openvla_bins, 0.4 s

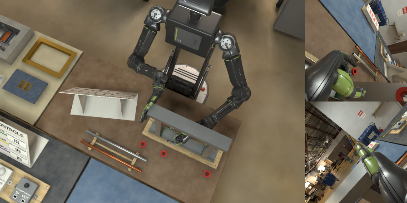R 41 68 1431, 47 82 -33, -88 43 -17, 30, tips 56 104 74, 27 144 97, 4 154 102, -17 145 97, -39 121 88. L 102 191 1592, -97 -16 16, 14 -98 -11, 39, tips 14 -10 124, 16 -84 126, 6 -43 74, -10 -40 66, -21 -39 59. Base. Camera 1710, 0 -37 -93

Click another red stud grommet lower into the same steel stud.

128 128 128 128 128 128 78 128 128 128 128 128 128 128 128 128 128 128 128 128 128 128 124 153 142 93 170 124 102 128 128 128 128 128 128 128 128 128 128 128 128 128 128 128 128 128 128
